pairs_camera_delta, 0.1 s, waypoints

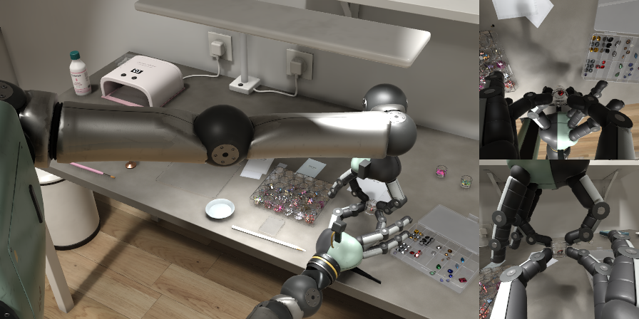R 260 106 1125, 64 -61 47, 76 37 -54, 17, tips 0 -18 145, 23 79 145, 0 17 146, -23 79 145. L 265 91 1122, 4 80 60, 71 40 -58, 19, tips 0 20 128, 23 -86 142, 0 -16 131, -23 -82 144. Camera 860, -4 -80 -60

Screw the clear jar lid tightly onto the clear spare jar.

R: position x=+1 y=+0 z=+0 rotation rx=+0.0 ry=-0.1 rz=+0.0 grip=-14 thumb thumb_x=+0 thumb_y=+16 thumb_z=-7 index index_x=+0 index_y=+0 index_z=+0 middle middle_x=+0 middle_y=-24 middle_z=-11 ring ring_x=+0 ring_y=+0 ring_z=+0 | L: position x=+0 y=+0 z=+1 rotation rx=+1.0 ry=+20.3 rz=+15.5 grip=-15 thumb thumb_x=+0 thumb_y=-7 thumb_z=-3 index index_x=+0 index_y=+0 index_z=+0 middle middle_x=+0 middle_y=+13 middle_z=-7 ring ring_x=+0 ring_y=+0 ring_z=+0
